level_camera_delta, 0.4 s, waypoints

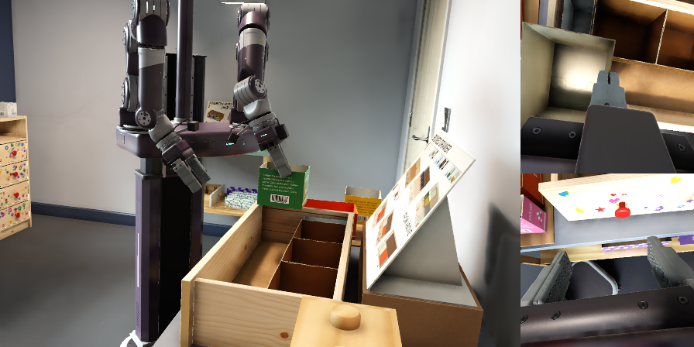R -147 307 1268, 64 76 -8, -13 0 -99, 94. L 78 249 1200, 46 88 -11, -23 -1 -97, 1. Base. Camera 498, 1 21 98, 100 -6 0

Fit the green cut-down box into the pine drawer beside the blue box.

R500500500500500500500 L496584507500500500499 B500500500
